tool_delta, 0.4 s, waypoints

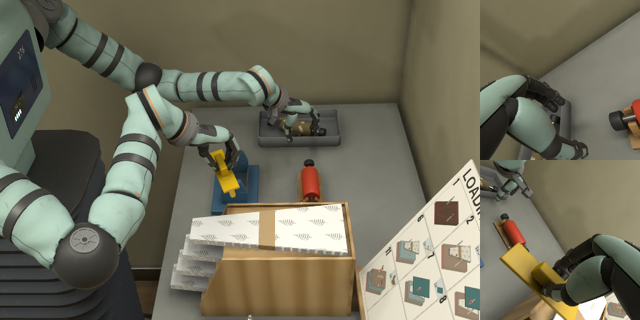R -78 705 869, 12 99 4, 94 -13 31, 9, tips 13 28 105, 17 50 105, 4 50 106. L 101 845 1148, 8 99 6, -90 10 -43, 54, tips 13 -6 105, 18 -72 106, 3 -73 106. Base. Camera 952, -4 63 78, 100 6 0

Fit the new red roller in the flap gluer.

R500500500500500500491t501516495i500490497m500494497 L593541500497506553499t500500500i500500500m500500500 B500500500
